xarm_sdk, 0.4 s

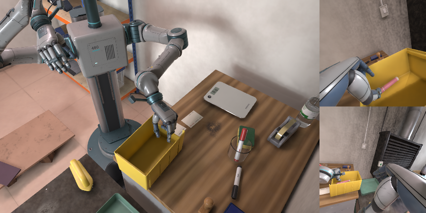R 425 -181 1248, 35 37 -86, 92 -30 24, 93, tips 15 -10 122, 21 103 119, 4 105 123, -13 105 119, -28 101 98. L 709 44 1005, 34 -20 -92, -88 -41 -24, 17, tips 16 -22 122, 15 -73 123, 7 -34 81, -8 -31 73, -17 -31 64. Camera 1156 -205 1734, -60 31 -74, 45 89 1
right.set_servo_cartesian([425.2, -181.2, 1248.1, 164.2, -26.4, 79.4])
right.set_gripper_position(850)
right.move_thumb(14.8, -9.7, 122.0)
right.move_index(21.3, 103.4, 119.1)
right.move_middle(3.9, 105.1, 122.9)
right.move_ring(-12.6, 105.4, 119.5)
right.move_little(-28.4, 101.5, 98.4)
left.set_servo_cartesian([709.2, 44.2, 1005.1, -165.5, -18.5, -69.6])
left.set_gripper_position(155)
left.move_thumb(15.7, -21.9, 121.8)
left.move_index(15.3, -73.2, 122.8)
left.move_middle(6.8, -34.5, 80.7)
left.move_ring(-8.4, -30.5, 72.7)
left.move_little(-17.5, -31.3, 63.7)

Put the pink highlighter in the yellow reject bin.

right.set_servo_cartesian([425.0, -181.3, 1248.1, 164.2, -26.4, 79.5])
left.set_servo_cartesian([691.1, 49.4, 1071.1, -159.4, -25.8, -71.9])
left.set_gripper_position(157)
left.move_thumb(15.6, -22.0, 122.1)
left.move_index(15.7, -73.0, 122.6)
left.move_middle(5.8, -36.1, 85.4)
left.move_ring(-8.6, -31.6, 77.8)
left.move_little(-17.5, -31.9, 69.0)
